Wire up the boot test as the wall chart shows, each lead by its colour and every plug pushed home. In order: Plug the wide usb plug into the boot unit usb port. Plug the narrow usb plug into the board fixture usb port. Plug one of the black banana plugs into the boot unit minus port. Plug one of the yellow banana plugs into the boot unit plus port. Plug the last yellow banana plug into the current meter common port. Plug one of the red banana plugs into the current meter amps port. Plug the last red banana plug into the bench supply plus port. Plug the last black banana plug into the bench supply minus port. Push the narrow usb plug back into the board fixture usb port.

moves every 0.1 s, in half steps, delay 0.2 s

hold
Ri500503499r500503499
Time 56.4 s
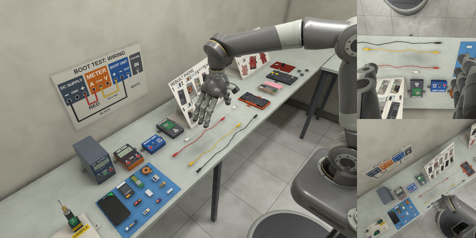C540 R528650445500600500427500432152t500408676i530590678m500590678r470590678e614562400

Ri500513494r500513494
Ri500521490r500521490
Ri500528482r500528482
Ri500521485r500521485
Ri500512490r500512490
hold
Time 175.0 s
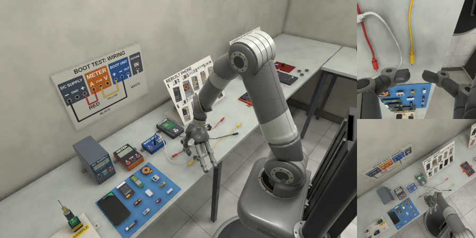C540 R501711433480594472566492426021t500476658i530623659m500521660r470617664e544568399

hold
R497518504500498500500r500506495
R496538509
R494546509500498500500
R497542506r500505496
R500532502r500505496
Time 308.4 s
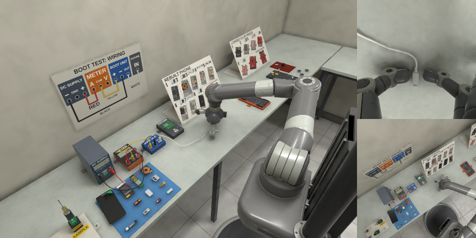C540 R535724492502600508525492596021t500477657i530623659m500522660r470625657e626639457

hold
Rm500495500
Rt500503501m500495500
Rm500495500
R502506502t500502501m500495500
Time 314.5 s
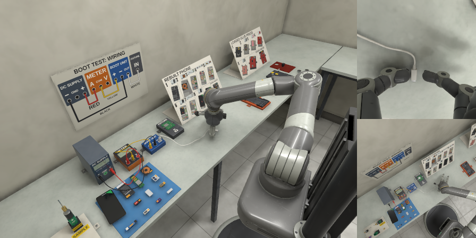C540 R535721493507596528523471593022t500476658i530624657m500521660r470625657e624633457

R500510500
Rt500500501
Rt500504501m500495500
hold
Rt500504501m500495500
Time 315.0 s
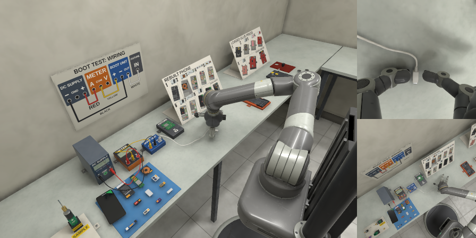C540 R535723492507596527523472593020t500477657i530624657m500521660r470625657e624633457

Rt500504501m500495500
Rm500495500
Rt500504501m500495500
Rt500504500m500495500
Rt500504500m500495500
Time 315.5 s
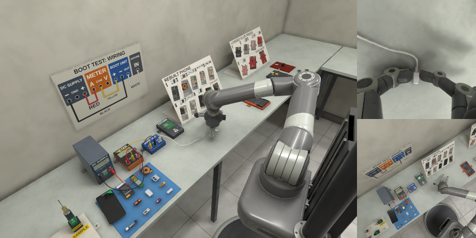C540 R535723492507596527523472593008t500482658i530624657m500513660r470625657e624633457

Rt500499500m500499499
Rt500501499i500498502m500495497r500499501
Rt500503498i500493506m500492495r500495504
Rt500505497m500491494r500492506
Ri500492506r500492506
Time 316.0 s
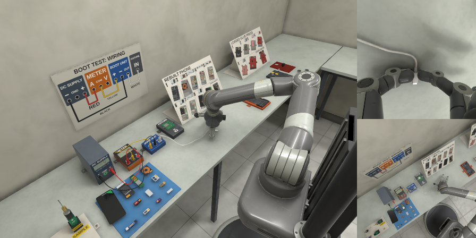C540 R535723492507596528523471593005t500483658i530624658m500512661r470624657e624633457

Rt500506498i500492506m500490495r500492506
R502502502i500492506r500492506
R502496502i500492505r500492505
R502492502i500492505r500492505e504502499
R502486500i500492505r500492505
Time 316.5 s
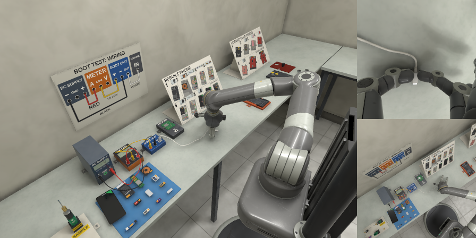C540 R535723492507596528523471593005t500483658i530612667m500511661r470612667e624633457

R500482500t500506496i500492505r500492505
R500478500i500492505r500492505
R500476500i500493503r500493504
R500476500
R498482500
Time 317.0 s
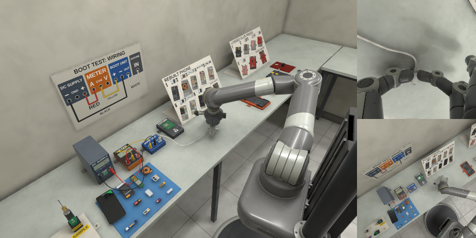C540 R535718493508596529523470593005t500483659i530600674m500511661r470600674e625630456

R500492500i500497501
hold
hold
hold
R500492500t500509494i500501500m500487492
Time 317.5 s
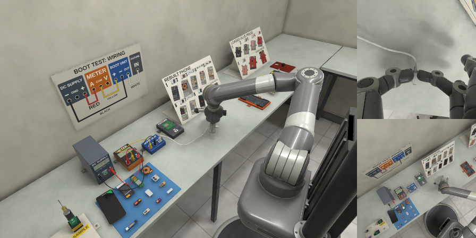C540 R535715493508596528523471593005t500483659i530595676m500511661r470597676e624628455

R496482499t500510494m500485491e502496498
R476478497503506505500t500511493m500484490
R454480497509512508500i500499500
R438486496516518511500
R430492494519522516500e452484517
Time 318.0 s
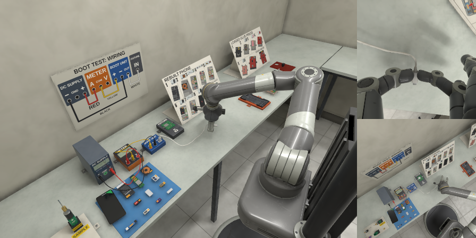C540 R530711492506595531529469591005t500483659i530596676m500511661r470597676e621625456

R432496493522522521500e452496517
R436498494524520521500e457494514
R442496493524518523500e461494511
R446494494526514523500e463498511
R450494494526512523500e467502512
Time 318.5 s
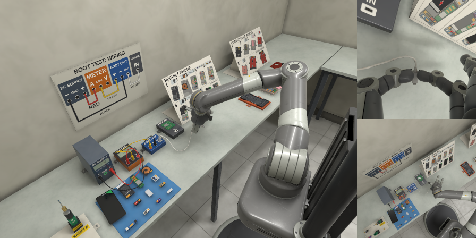C540 R511709491498587550553459574005t500483659i530594676m500511660r470597676e608621460

R451496492526510525500e469508512
R454494493527506528500e475514512
R458492494527502528500e479520512
R464492495525500527500e488526512
R464492497525498529500e493536513
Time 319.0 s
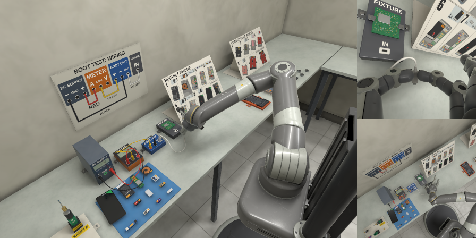C540 R498707490483569571569457558005t500483659i530594676m500511660r470597676e599624464

R468492496523494531500e504542511
R470490496521492530500e512548511
R476490497521490530500e521552508
R478490496518488532500e527552505
R482490497516486534500e535546501
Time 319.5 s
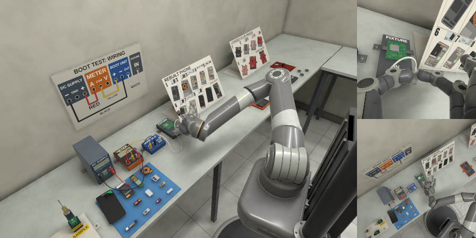C540 R488704490463545581577466554005t500483659i530594676m500511660r470597676e600635466

R484490499514484533500e542544496
R488492500510484533500e544540492
R490492500508484532500e540530492
R491494502508482534500
R493498503506482534500
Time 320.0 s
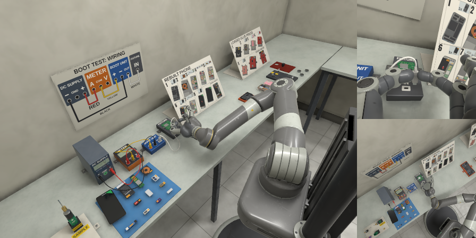C540 R483700489441521578577484562005t500483659i530594676m500511660r470597676e609647465

R496510501504484529500
R498522502504488523500
R500532502502492513500
R502532500499496504500
R502522500
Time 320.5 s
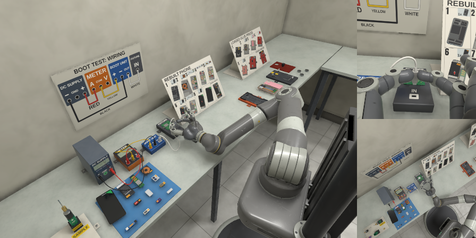C540 R482704489429503571571500571005t500483659i530594676m500511660r470597676e616658463

R500514502
hold
hold
hold
R503504496
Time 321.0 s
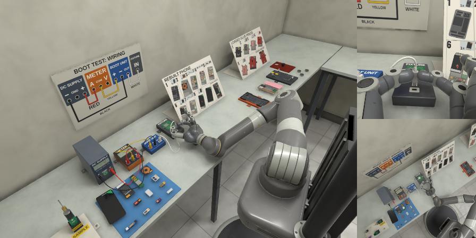C540 R482707489429503570570500571005t500483659i530594676m500511660r470597676e615660463

R505508495
R505508495
R505508495
R502508498
R498506502
R495506503
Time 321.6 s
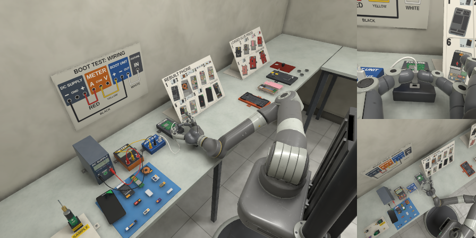C540 R483709488429503570570500571005t500483659i530594676m500511660r470597676e616661463

R495506503
R497506504
R497506504
R497506504
R498508502
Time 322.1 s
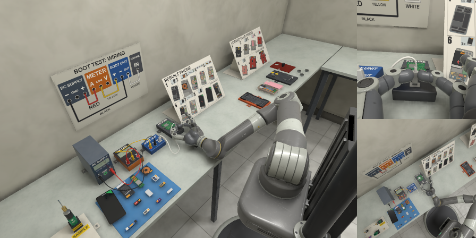C540 R482710489429503570570500571004t500483659i530594676m500511660r470597676e615662463

R500508500
R502508498
R502508498
R500510498
R500510500
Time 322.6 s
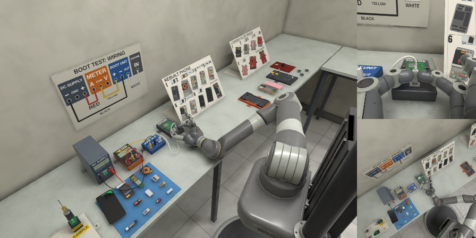C540 R482711489429503570570500571005t500483659i530594676m500511661r470597676e615663463

hold
R500506500
R500506500
hold
hold
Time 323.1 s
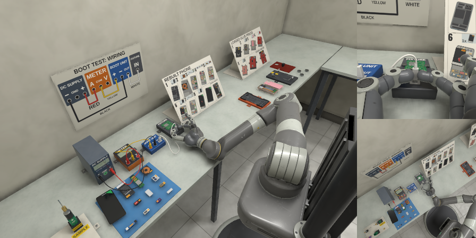C540 R482712489429503570570500571005t500483659i530594676m500511661r470597676e615664463

hold
R500498500
R500496500
R500490500
R500484500
R500482500
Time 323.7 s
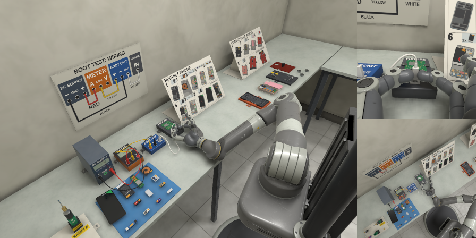C540 R482712489429503570570500571004t500483659i530594676m500511661r470597676e615663463

R500484500
R500488500
R500490500
hold
hold
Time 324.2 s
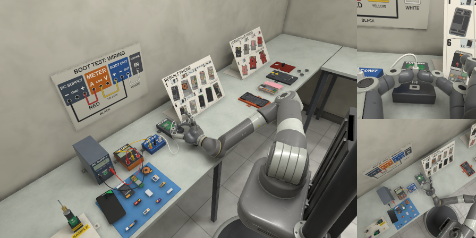C540 R482708489429503570570500571004t500483659i530594676m500511661r470597676e616660463

hold
R500504498
R502508498498498500500
R505508497
R505508497498498500500
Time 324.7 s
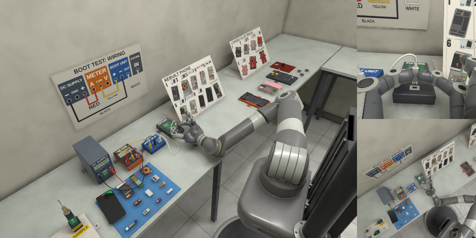C540 R482709489429503570570500571004t500483659i530594676m500511661r470597676e616660463

R503510496496496499500
R502510498
R500510500498498498500
R495508503
R495508505
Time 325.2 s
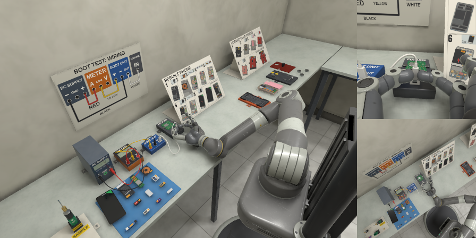C540 R483711488427506568568501573004t500483659i530594676m500511661r470597676e617659463

R495508505
R495506505
R495506505
R495508503
R498508502
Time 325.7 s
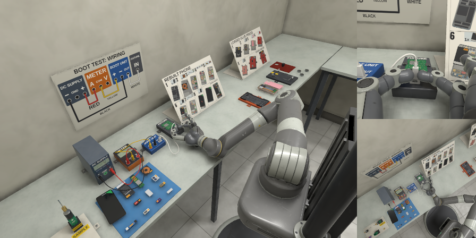C540 R482713489427506568568501573004t500483659i530594676m500511660r470597676e615660463

R500508498
R502510498
R502512498
R502512498
R502510498
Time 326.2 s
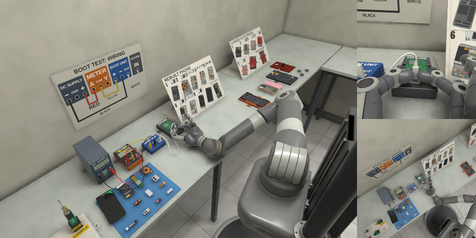C540 R482714489427505568568501573004t500483659i530594676m500511661r470597676e615661463

R500510498
R500508500
hold
hold
hold
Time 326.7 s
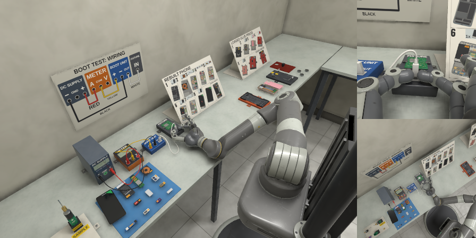C540 R482715489427506568568501573004t500483659i530594676m500511660r470597676e615661463

hold
R500500500
R500498500
R500490500
R500484498
R500484498
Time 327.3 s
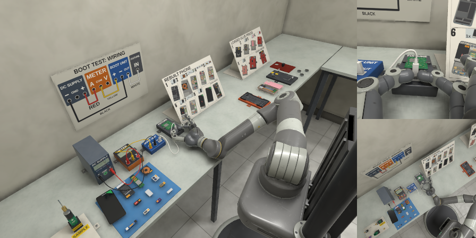C540 R482714489427506568568501573004t500483659i530594676m500511660r470597676e615661463

R500484500
R500486502
R500492500
R500496500
hold
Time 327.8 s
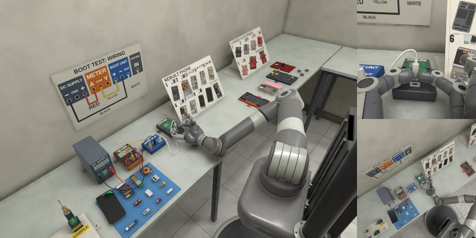C540 R482710489427506568568501573004t500483659i530594676m500511660r470597676e616658463

hold
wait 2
R503502496
R503504494500500498500
R505506495501500496500
R505508495501502494500
